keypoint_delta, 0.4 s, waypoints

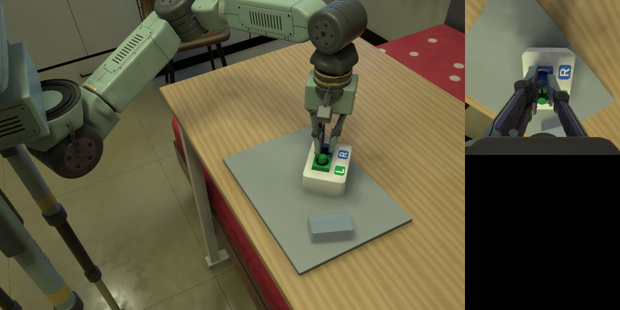R 137 544 598, 0 100 1, 95 0 -33, 12. Base. Camera 627, -6 68 73, 100 9 0

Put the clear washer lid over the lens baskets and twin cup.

R500500500488501504512501496 B500500500
